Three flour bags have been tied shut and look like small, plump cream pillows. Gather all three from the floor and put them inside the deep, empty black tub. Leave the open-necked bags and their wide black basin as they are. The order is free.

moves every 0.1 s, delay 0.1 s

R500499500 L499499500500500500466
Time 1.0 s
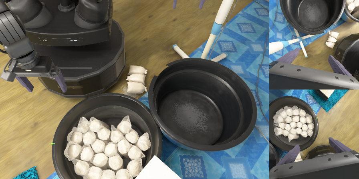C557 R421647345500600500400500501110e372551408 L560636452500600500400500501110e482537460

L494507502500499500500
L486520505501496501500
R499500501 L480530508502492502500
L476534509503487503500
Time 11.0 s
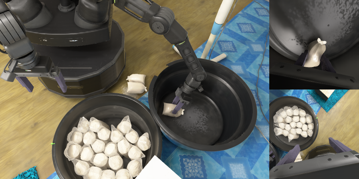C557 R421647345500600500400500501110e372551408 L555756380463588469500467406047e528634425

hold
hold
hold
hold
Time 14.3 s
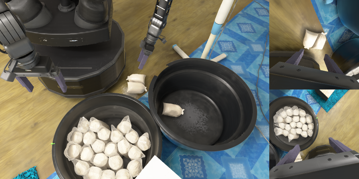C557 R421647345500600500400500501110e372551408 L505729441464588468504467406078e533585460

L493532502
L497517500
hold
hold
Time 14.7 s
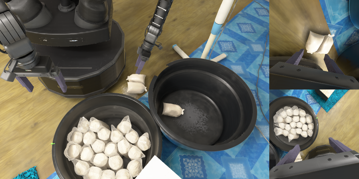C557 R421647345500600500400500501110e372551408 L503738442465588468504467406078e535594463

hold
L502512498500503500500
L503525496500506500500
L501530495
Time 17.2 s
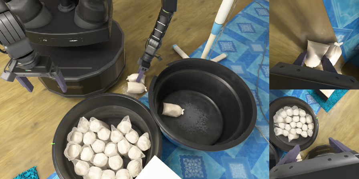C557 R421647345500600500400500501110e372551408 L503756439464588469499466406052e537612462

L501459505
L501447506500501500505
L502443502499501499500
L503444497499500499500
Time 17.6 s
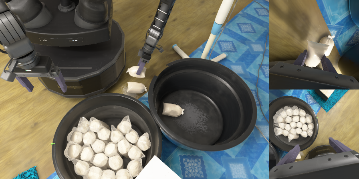C557 R421647345500600500400500501110e372551408 L504736441465589470498467406051e535591461

L505444494500500498505
L506445491499500498500
L508446488499500498505
L510447485499500498500
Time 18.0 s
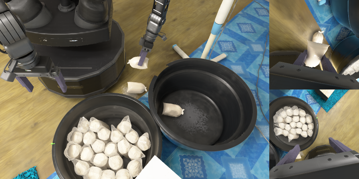C557 R421647345500600500400500501110e372551408 L507712437468590469497467406050e523566455

L513449481499500498505
L517453478499500497500
L521458473499500497505
L526463469499500498500
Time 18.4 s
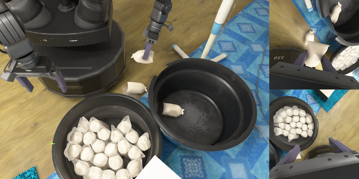C557 R421647345500600500400500501110e372551408 L514691427472591469495466406050e506549452

L531470465499500498505
L533478461499500497500
L535488459499500496500
L535496458499500497505
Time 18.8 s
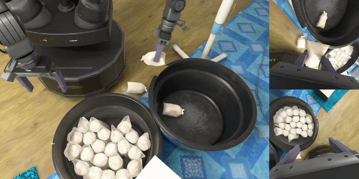C557 R421647345500600500400500501110e372551408 L529682410476592468493466406049e504548449

L535503458499499497500
L535510458499499496500
L533517459499500496505
L530523461499500496500
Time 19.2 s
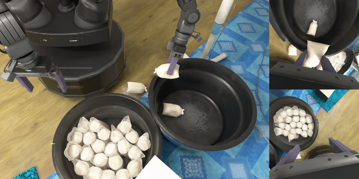C557 R421647345500600500400500501110e372551408 L543687392479593468492466406049e513557440

L527528463499499496500
L525533464499499496500
L522537466498500496500
L518540468498500496505
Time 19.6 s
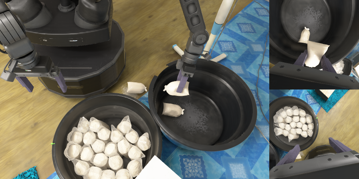C557 R421647345500600500400500501110e372551408 L554701375484593467490465407049e522572429

L514543470499500496500
L511545472499500496500
L509547475499499496500
L506549478499499496500
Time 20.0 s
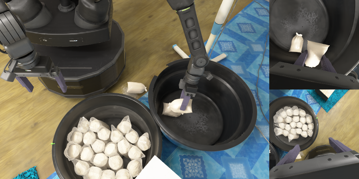C557 R421647345500600500400500501110e372551409 L559721363488593466489465407048e526592420

L504551481
L503550485499500497500
L502544490
L501537495
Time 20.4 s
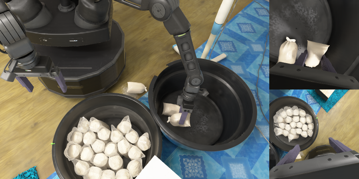C557 R421647345500600500400500501110e372551409 L560743355491594466488465407048e526613414

L501529500
L501522501
L501516501
L500511501
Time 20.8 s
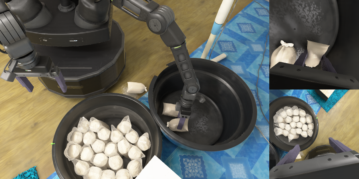C557 R421647345500600500400500501110e372551409 L560754355491594466488465407048e524626414

L500504500
L499501500500500500505
hold
hold
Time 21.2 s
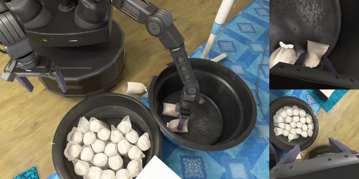C557 R421647345500600500400500501110e372551408 L561755355491593466488465407048e524627414

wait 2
L499500500500500499530
hold
L499500501500500500500
hold
L499501500
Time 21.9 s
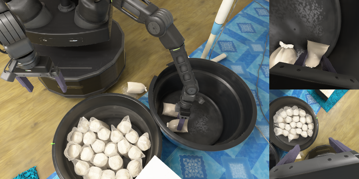C557 R421647345500600500400500501110e372551408 L561755355492594466488465407051e524627414

hold
hold
hold
hold
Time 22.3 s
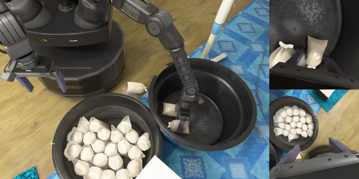C557 R421647345500600500400500501110e372551408 L560756355492594466488465407078e524628414

hold
L500482500500500500509
L500465501
L499454502
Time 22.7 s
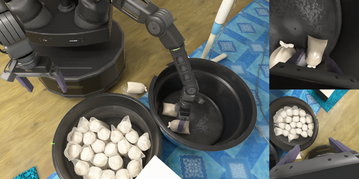C557 R421647345500600500400500501110e372551408 L560751355492594466488465407078e525619414

L496450504501500500500
L492448508502500499500
L488449513503500499500
L484451517504499500500
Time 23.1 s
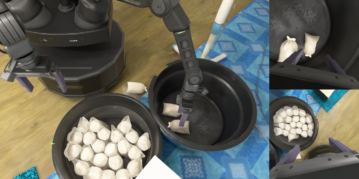C557 R421647345500600500400500501110e372551408 L558730358493594467488467407087e525595415

L481453519505499500500
L479455521505499500500
L477457523505500500500
L473460526505500500500
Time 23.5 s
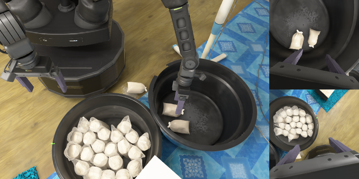C557 R421647345500600500400500501110e372551408 L550710366495596473489473404087e517572419

L471464529505499499500
L468469531505499499500
L466475533505500500500
L463485536505500500500
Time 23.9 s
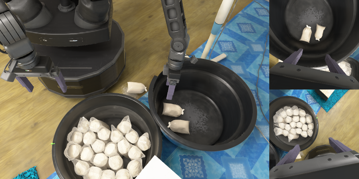C557 R421647345500600500400500501110e372551408 L537695379497598479489479403087e506556426

L462494537505499500500
L462504537505499500500
L463513536504499499500
L466522534504500499500
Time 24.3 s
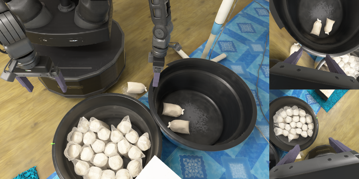C557 R421647345500600500400500501110e372551408 L520695395497599486490486402087e500550431

L469528532505500500500
L473535530505499500500
L477539527504499499500
L481543524504499499500
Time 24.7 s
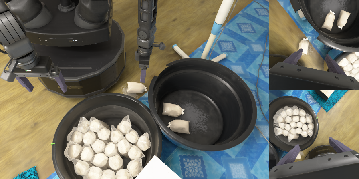C557 R421647345500600500400500501110e372551408 L508709409499600492491492401087e507559423

L484546520504499499500
L488547517504499499500
L491546514503499500500
L494540509502500500500
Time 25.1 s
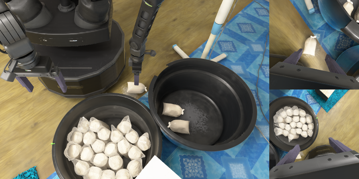C557 R421647345500600500400500501110e372551408 L502729417500600498493498400087e517581413

L497531505e506536487
L499517502e502520492
Le501506498
hold
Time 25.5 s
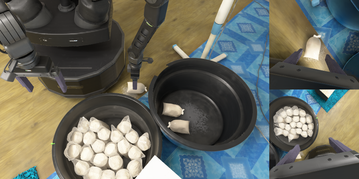C557 R421647345500600500400500501110e372551408 L500741419500600500493500400087e519591409

hold
L502512502500499500500
L503525505500498500500
L501529505
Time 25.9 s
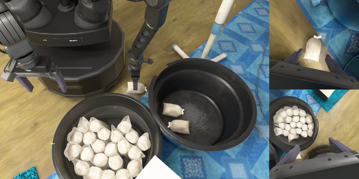C557 R421647345500600500400500501110e372551408 L501746420500600500494500400087e521597409

L501527503
L501524501
L500519500
L500514500
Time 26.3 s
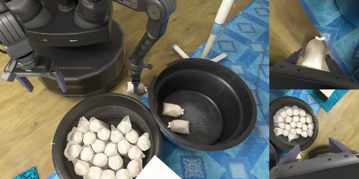C557 R421647345500600500400500501110e372551408 L501757421500600500494500400087e523608409

L500511500
L499506500
L500501500
hold
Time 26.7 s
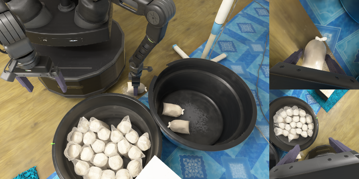C557 R421647345500600500400500501110e372551408 L501760421500600500494500400087e523611409

hold
L500500500500500500467
L500501500
hold
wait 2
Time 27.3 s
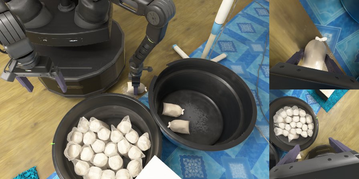C557 R421647345500600500400500501110e372551408 L501761421500600500494500400070e523612409

hold
hold
hold
L500488500500500499495
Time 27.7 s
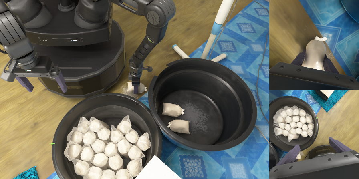C557 R421647345500600500400500501110e372551408 L501761421500600500494500400058e523612409

L500474500
L499459497500500500505
L496448494500501500500
L493445489500502500505
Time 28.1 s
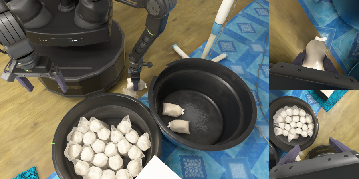C557 R421647345500600500400500501110e372551408 L500744420500600500494500400058e520595409

L491447485500503500500
L491448482500505500505
L492448481501505500500
L495449480501505500505
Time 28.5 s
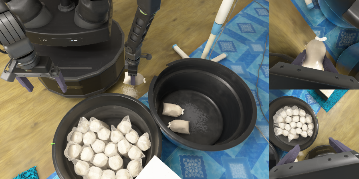C557 R421647345500600500400500501110e372551408 L497722412500600500488500401057e506569409

L497451480500505500500
L502453480500505500505
L508454480500505500500
L518457481500505500505e467473520
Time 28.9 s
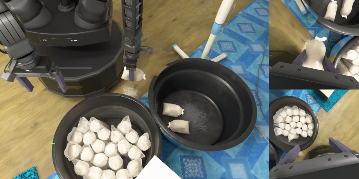C557 R421647345500600500400500501110e372551408 L498701404499600500480500402056e486550416

L529460483500505499500e482481522
L539466486500505499500e495489519
L546474489500505499505e506497512
L552483492500505499500
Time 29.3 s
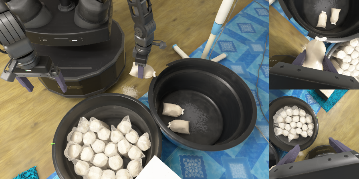C557 R421647345500600500400500501110e372551408 L513686397499600500473500404055e484544424

L554491494500505499500
L554500495500505499500
L554507495500505499505
L552514496500505500500
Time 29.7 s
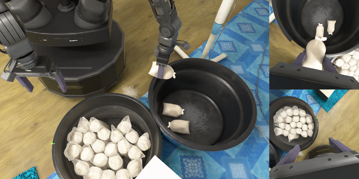C557 R421647345500600500400500501110e372551408 L537686394500600501465500406055e493551419

L550520498499505500500
L546526499499505499500
L542531500499505499500
L539537502499505499500
